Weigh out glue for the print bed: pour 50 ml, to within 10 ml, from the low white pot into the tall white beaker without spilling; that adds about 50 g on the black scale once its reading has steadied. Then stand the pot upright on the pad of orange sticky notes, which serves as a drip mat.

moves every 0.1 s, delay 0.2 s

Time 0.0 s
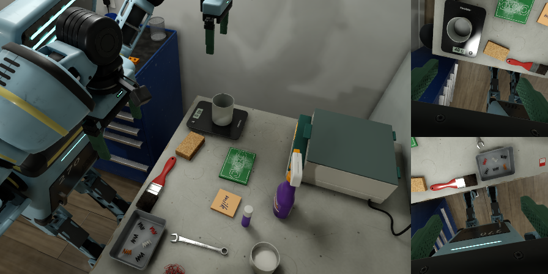C548 R459606347500600500466500406110e417582290 L510604437500600501466501406110e458581483

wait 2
L500500501
L501500503498499499500
L501500506497498499500e495501507
L501500508496497498500e492500509
L501500509495497497500e491501512
L501501511494496497500e490503514
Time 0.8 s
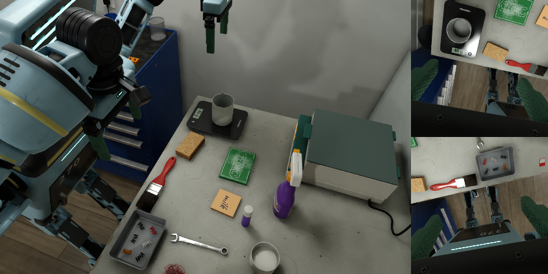C548 R459606347500600500466500406110e417582290 L510604438501600498468499405110e457581485

L502502513493495497500e489504516
L503502515492495497500e487505518
L502502516491495497500e486507519
L502504516489495497500e485509521
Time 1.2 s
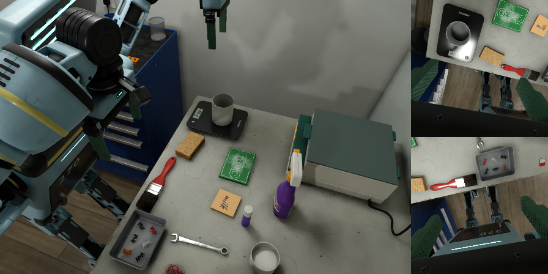C548 R459606347500600500466500406110e417582290 L510604442505599491473493404110e452583491

L503505516488494496500e484512523
L503505516487494496500e484514524
L503508515485494497500e484517524
L504509512484494497500e485519524
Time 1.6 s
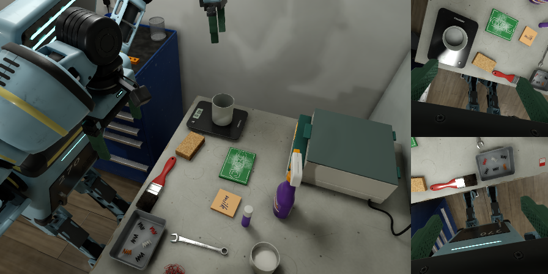C548 R459606347500600500466500406110e417582290 L511606449511597477479480404110e445586500

L504510510483494497500e486523524
L505510508482495497500e487525523
L505512505482495497500e489528522
L505511500481496498500e492530520
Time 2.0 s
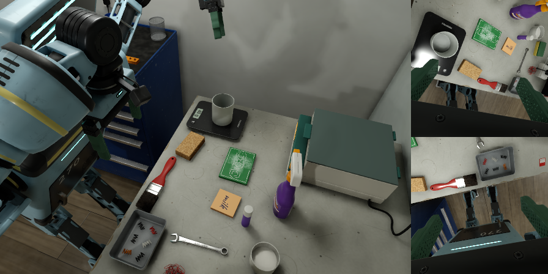C548 R459606347500600500466500406110e417582290 L513609455520588458486460410110e439595511

L505511495480497498500e495532518
L505511490479498499500e498534516
L505511486479499499500e501533513
L504512483481501500500e503532510
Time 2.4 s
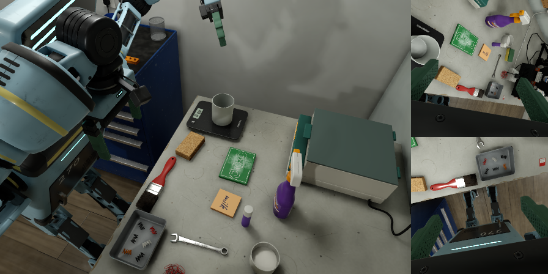C548 R459606347500600500466500406110e417582290 L515615455527569433490433426110e435608519

L502514482484502500500
L499518482488504500500
L497520483492506499500e506521503
L495522484494509497500e507521502
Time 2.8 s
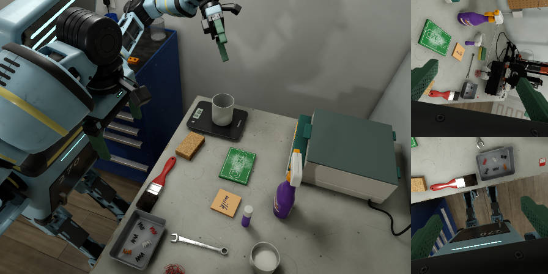C548 R459606347500600500466500406110e417582290 L517619449528550418489417446110e436622524

L492523483496512493500e509519500
L490523481498514490500e508518500
L488522480498516488500e512517498
L486520479498517487500e513515497
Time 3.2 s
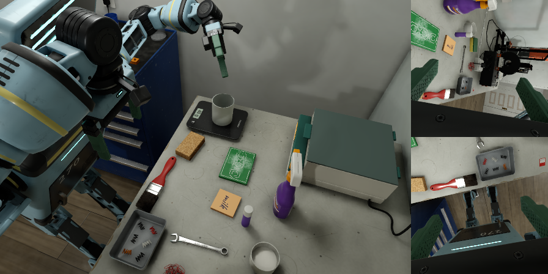C548 R459606347500600500466500406110e417582290 L515628442519538410481411458110e439631525

L486519478498516486500e515513497
L488515476497515487500
L491509473496513487500
L496505469495511488500
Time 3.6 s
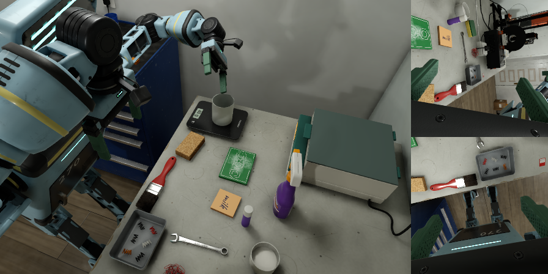C548 R459606347500600500466500406110e417582290 L509639431502533406452417470110e444637524

L500499467494508489500e525509488
L503495466495506491500e525504487
L503492467496504491500e523500487
L502492468496504492500e522498486
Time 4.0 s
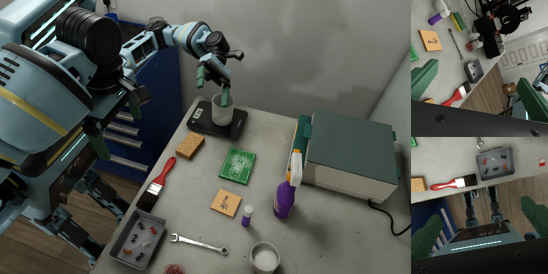C548 R459606347500600500466500406110e417582290 L507641418491526404434426486110e454642519

L501491470496503492500e519496487
L500492473497503493500e518494486
L499494476498502494500e515495488
L499494479499502494500e513494489
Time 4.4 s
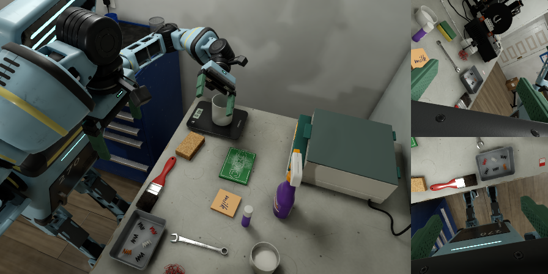C548 R459606347500600500466500406110e417582290 L508637404488522403424435495110e464641513

L499495482499502495500e512495489
L499495485499501496500e508496493
L499497488499500497500e506496494
L499498492500501497500e504495496
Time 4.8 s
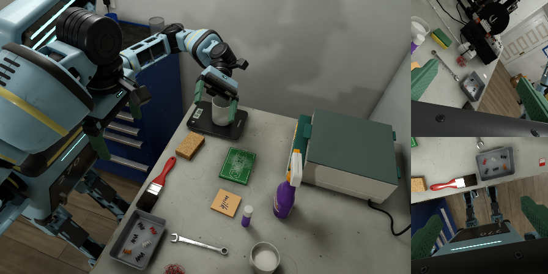C548 R459606347500600500466500406110e417582290 L508635395486521403419441498110e470639508

L499498495500501498500
hold
hold
L501501499
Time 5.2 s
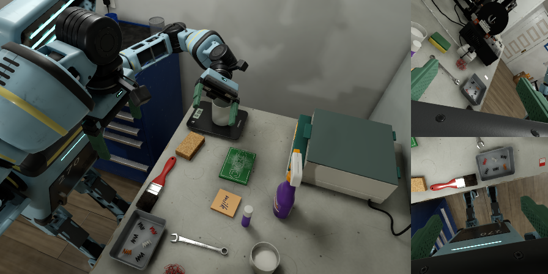C548 R459606347500600500466500406110e417582290 L508634391486521403416445500110e472637506

L502504494502499499500
L504508487504498498500e508502492
L508514476508496497500
L513522466512494496500
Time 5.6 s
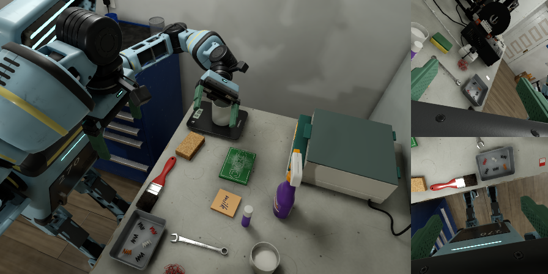C548 R459606347500600500466500406110e417582290 L508635389487523404416446498110e473637505

L516525459514493495500
L517528457515493495500
L517528456516493494500
Re499500500 L517528456516492494500e519468452
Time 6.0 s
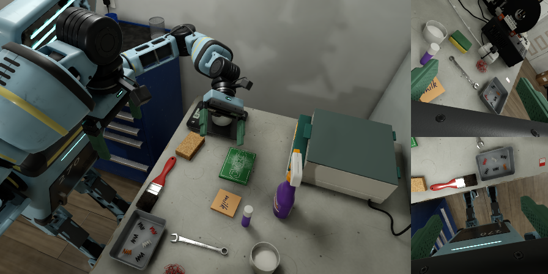C548 R459606347500600500466500406110e417582290 L514644374497541409414453482110e481633495

L517527456516492494500e515467448
L517527457516493494500e512470442
L517527457516493494500
L518528458516492495500
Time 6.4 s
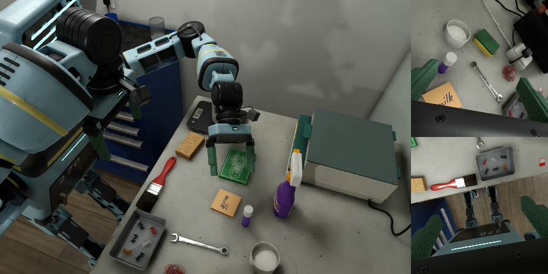C548 R459606347500600500466500406110e417582290 L521655357509558419413465466110e490622474

L518530460516492495500
L519531461516493494500
L519531465516494495500
L517529470514494496500e491509440
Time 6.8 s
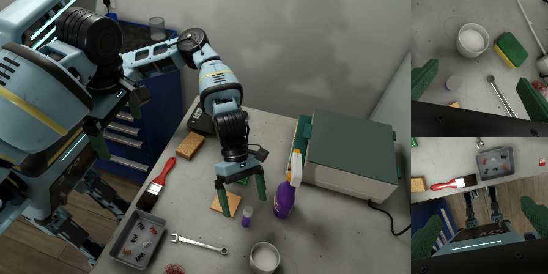C548 R459606347500600500466500406110e417582290 L530669337523576439416484449110e493614447

L513523479510495497500e491509454
L508514488506497497500
L504508496
hold
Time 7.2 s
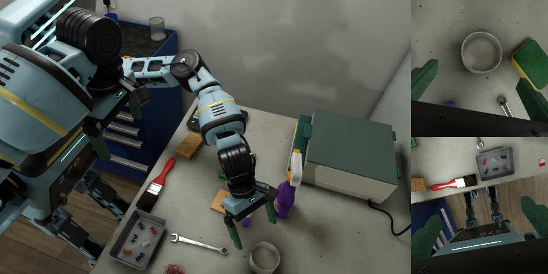C548 R459606347500600500466500406110e417582290 L536679326531584455419498441110e491618422

L500500500501500500500
L500500500
hold
hold
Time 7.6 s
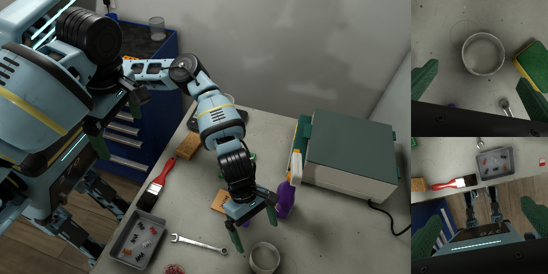C548 R459606347500600500466500406110e417582290 L537680325532585457419500441110e490619418

hold
L502503497499500500497
L504507494499500499492
L506514489498500499500
L509520485497500499493
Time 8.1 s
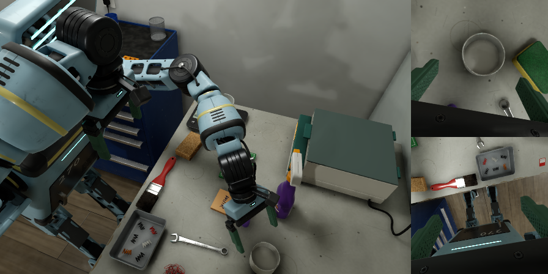C548 R459606347500600500466500406110e417582290 L537680325532585457419500441109e490620418

L510524483497500498500
L510524483497500497500
L508521487
L506517491
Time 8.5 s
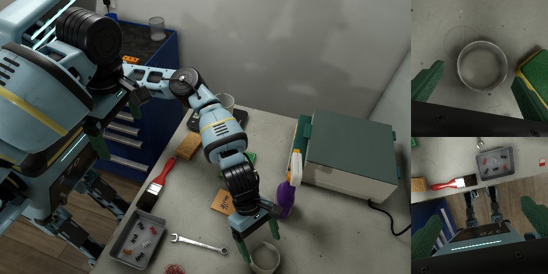C548 R459606347500600500466500406110e417582290 L541689319533582454419499441095e490628412

L504512494499500499500
L503509497
L501505499
hold
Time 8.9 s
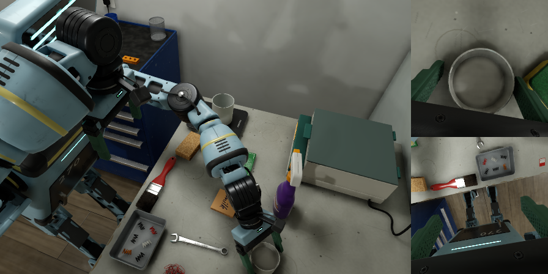C548 R459606347500600500466500406110e417582290 L543696314535581452419500441095e488636407

L500500500
L501500500500500500460
L500500500500500500460
L500500500500500500460
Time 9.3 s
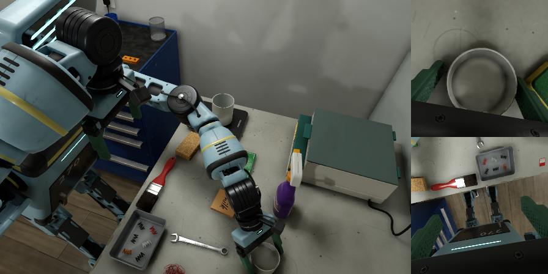C548 R459606347500600500466500406110e417582290 L544698314535581452419500441095e488637406

L500500501500500500460
L500499500500500500490
L500496500500500500490
L500492500500500500490
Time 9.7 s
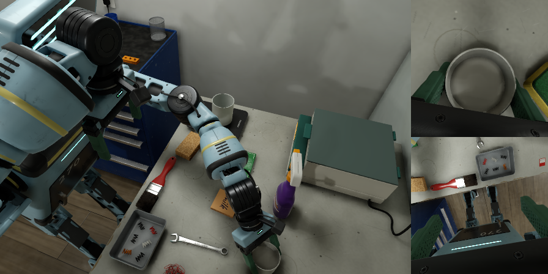C548 R459606347500600500466500406110e417582290 L544698314535581452419500441075e488637406

L500485501e499487502
L499479501
L499475503
L499477505
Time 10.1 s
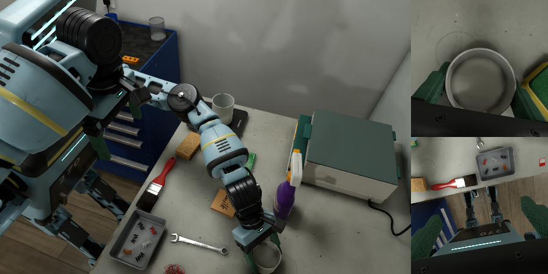C548 R459606347500600500466500406110e417582290 L544695314535581452419500441075e488634407

L500482504
L499490503
L499495501
hold
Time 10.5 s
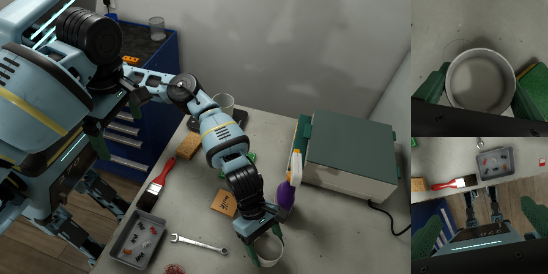C548 R459606347500600500466500406110e417582290 L544685316535581452419500441075e488629409

L500500500
hold
hold
L499496501
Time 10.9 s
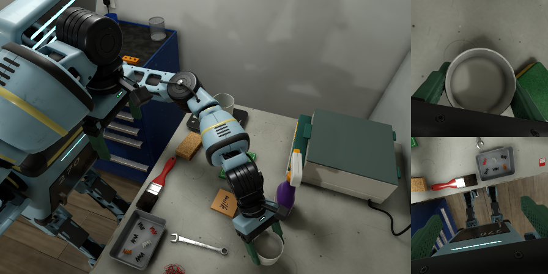C548 R459606347500600500466500406110e417582290 L543684316535581452419500441075e488628410

L498491504
L496482510500499500500
L493475516501498500500
Re500500500 L490471525501496501500e501466526
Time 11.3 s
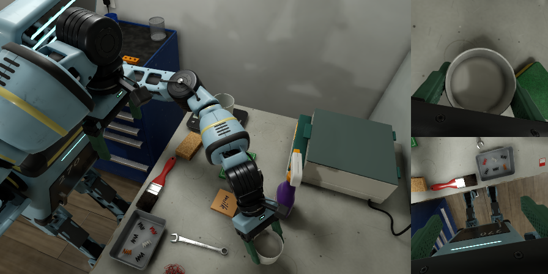C548 R459606347500600500466500406110e417582290 L543682317535581452419500441075e489626411

L488470534500493501500e499460534
L488474542500490500500e497461539
L488480547500488500500e494464541
L488486551501487501500e495473541
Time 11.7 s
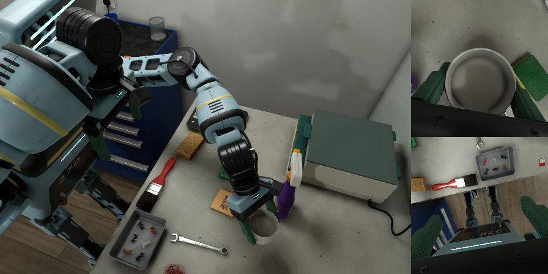C548 R459606347500600500466500406110e417582290 L539670327538581455423500436075e489613422

L488489553501486501500e496481544
L489493554500485501500e499492545
L490495554500485501500e501501546
L491497554501485501500e499503545
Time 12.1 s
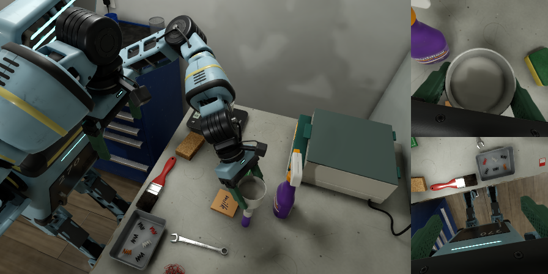C548 R459606347500600500466500406110e417582290 L534664345545581462435500424075e487600441

L491498554501485500500e498507544
L490499555501485501500e496508542
L490499555502485503500e495511541
L489499555502485505500e494513539
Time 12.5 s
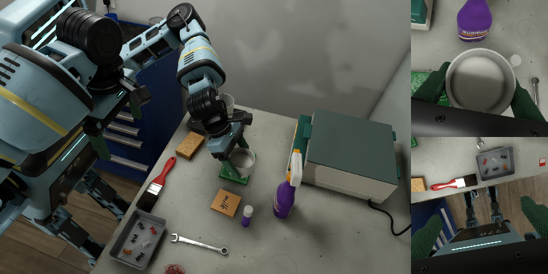C548 R459606347500600500466500406110e417582290 L529662372553581474456500410075e486601460

L489499555502484507500e491511538
L489498555502485509500e490514537
L488499555503485510500e489516536
L488499555502485510500e487518535
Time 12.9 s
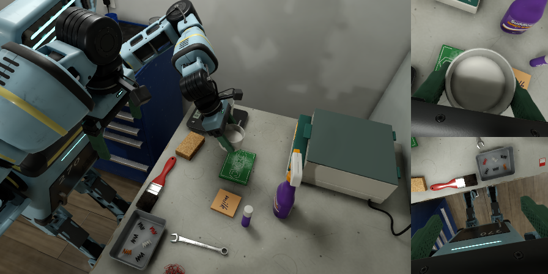C548 R459606347500600500466500406110e417582290 L524661395552584487477499403075e482606478

L487499554501485510500e485520535
L487499555501486510500
L487500554501487510500
L488502552500489508500
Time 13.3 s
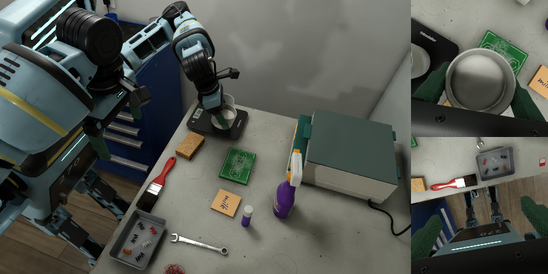C548 R459606347500600500466500406110e417582290 L518660419541591499499499400075e476614494

L488504549500491507500
L490505543500495505500
L493505534500497503500
L496504523
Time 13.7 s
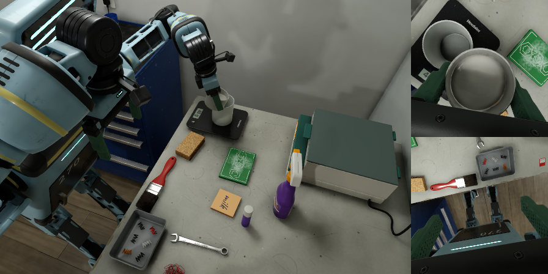C548 R459606347500600500466500406110e417582290 L513660438531595504514500401075e466623508

L497503513
L499502506
hold
hold
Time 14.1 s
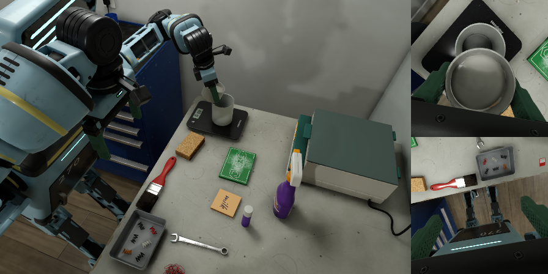C548 R459606347500600500466500406110e417582290 L510663452527596505518500402075e459629515

hold
hold
hold
hold
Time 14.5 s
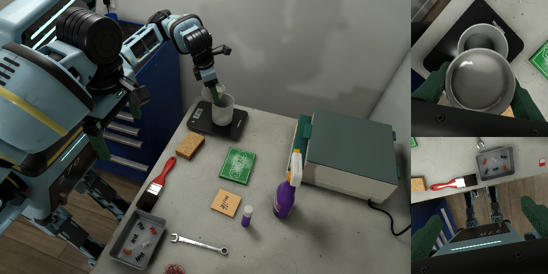C548 R459606347500600500466500406110e417582290 L510663452527596505518500402075e459629515

hold
hold
L500500500500500501500
L500500500499500503500
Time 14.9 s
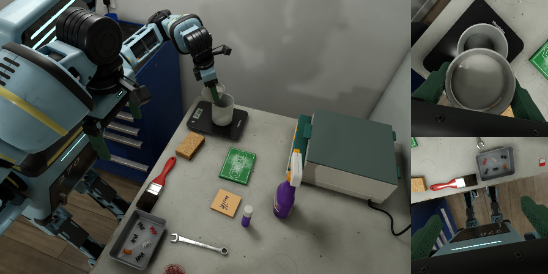C548 R459606347500600500466500406110e417582290 L510663452527596505518500402075e459629515

L501501500499500506500
L502501499499501508500
L503502499499500509500
L503502500498500510500
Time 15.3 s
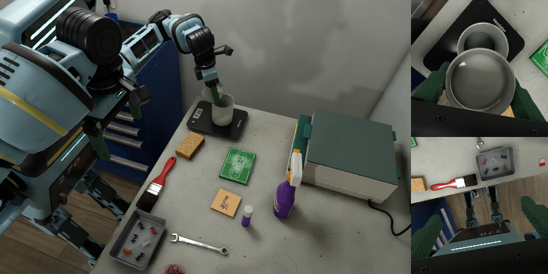C548 R459606347500600500466500406110e417582290 L510663452522597504518500402075e460629515

L501502500498500509500
L499501500499500508500
L499501500499500507500
L500500500499500506500
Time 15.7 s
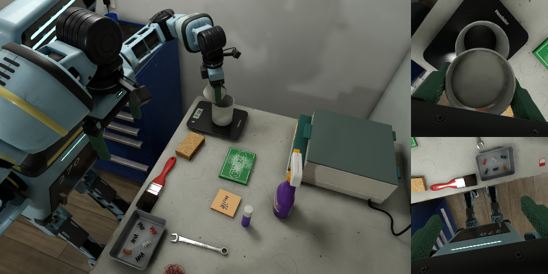C548 R459606347500600500466500406110e417582290 L511664452508600501518500402075e463628512

L499499500499500506500
L499499500499500507500
L500499500499500507500
L500499499499500506500
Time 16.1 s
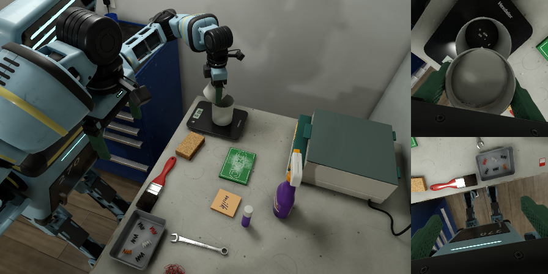C548 R459606347500600500466500406110e417582290 L511664452498600500518500402075e465627511

L500499500499500506500
L500499500499500506500
L500500500499500507500
L501500500499500507500
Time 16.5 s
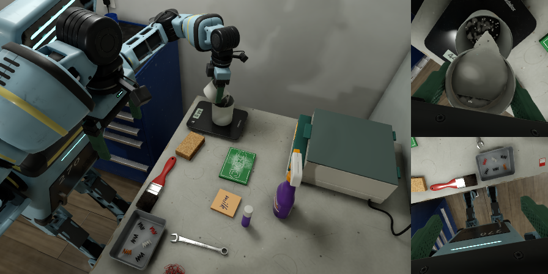C548 R459606347500600500466500406110e417582290 L511664452488599498518500402075e466626509

L501499500499500506500
L501499500499500506500
L501500500499500506500
L501500500499500507500
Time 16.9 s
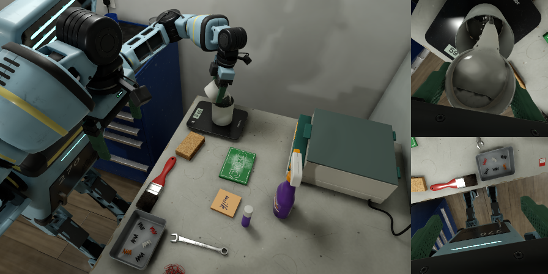C548 R459606347500600500466500406110e417582290 L511664452480598497518500402075e469626507

L501499500499500507500
L501499500499500506500
L501500501499500505500
L500500501499500503500
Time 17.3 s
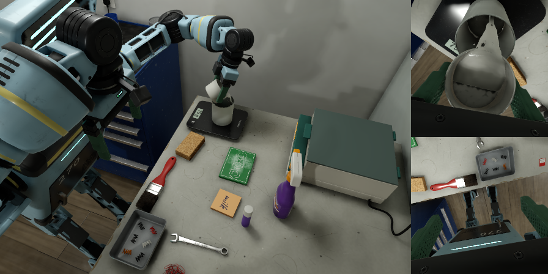C548 R459606347500600500466500406110e417582290 L511664452469595495518500402075e471625505

L500500500500500499500
L499500500501500495500
L498500499502500491500
L498500499502500488500
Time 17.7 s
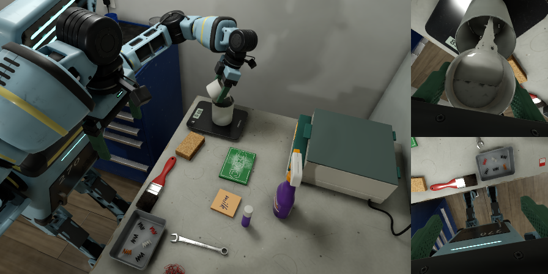C548 R459606347500600500466500406110e417582290 L511664452465593494518500402075e472625504

L498500500501500489500
L499500500501500492500
hold
hold
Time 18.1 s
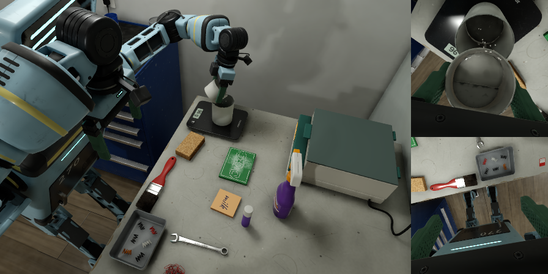C548 R459606347500600500466500406110e417582290 L511664452480598496518500402075e468626508

hold
hold
hold
hold
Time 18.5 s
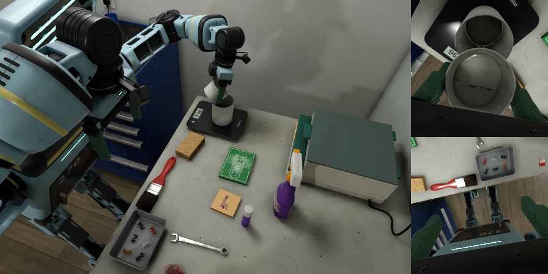C548 R459606347500600500466500406110e417582290 L511664452483598497518500402075e468626508

hold
hold
hold
hold
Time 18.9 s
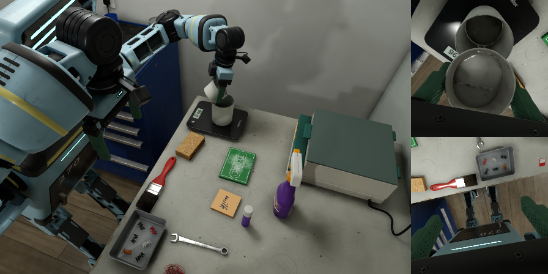C548 R459606347500600500466500406110e417582290 L511664452483598497518500402075e468626508

hold
hold
L499500501500500497500
L499500501501500493500
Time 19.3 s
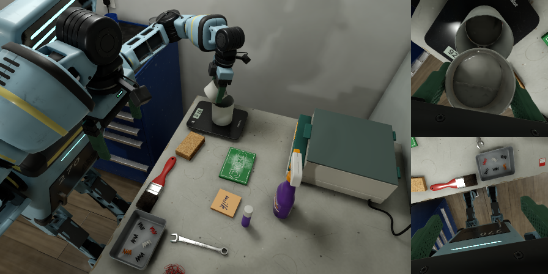C548 R459606347500600500466500406110e417582290 L511664452483598497518500402075e468626508

L500500500502500489500
L501501500503500485500
L501499501503499483500
L501497498503500483500
